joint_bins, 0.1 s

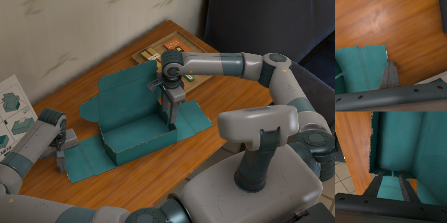R joints 72 30 -78 99 -105 96 -22, 606 -130 85, 0 -1 -100, 100 -3 0, 52. L joints 69 45 -84 95 74 -83 49, 613 287 12, 0 1 -100, 1 100 1, 0. Torso joints 699. Base. Camera -324 468 1420, 54 -34 -77, -49 -87 5

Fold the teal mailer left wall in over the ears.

128 128 128 128 128 128 128 105 127 130 131 128 133 130 124 0 128 128 128 128
